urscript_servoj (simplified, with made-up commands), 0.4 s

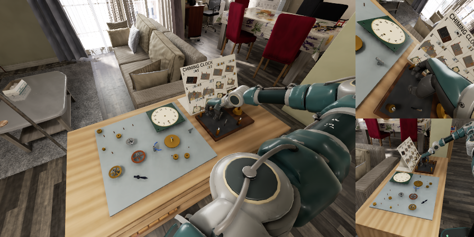R joints 70 114 -102 102 87 -22 7, 311 -584 102, -1 0 -100, 96 -27 -1, 30, tips 15 25 124, 23 69 126, 7 69 125, -10 40 66, -22 39 60. Torso joints 657. Base. Head -49 47. Camera 103 -66 648, 45 -51 -73, -75 -66 0
servoj([1.2196, 1.9893, -1.7764, 1.7864, 1.5149, -0.3887, 0.1147])
rq_move(176)
set_thumb([0.015, 0.025, 0.124])
set_index([0.023, 0.069, 0.126])
set_middle([0.007, 0.069, 0.125])
set_ring([-0.010, 0.040, 0.066])
set_little([-0.022, 0.039, 0.060])
set_torso([0.657])
set_base([0.000, 0.000, 0.0000])
set_head([-0.8490, 0.8216])

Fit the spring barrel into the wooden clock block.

servoj([1.2413, 1.9232, -1.7595, 1.9784, 1.2455, -0.4518, 0.3330])
set_thumb([0.015, 0.024, 0.124])
set_ring([-0.010, 0.040, 0.065])
set_little([-0.021, 0.039, 0.060])
set_base([0.000, 0.000, -0.0001])
set_head([-0.8470, 0.8219])
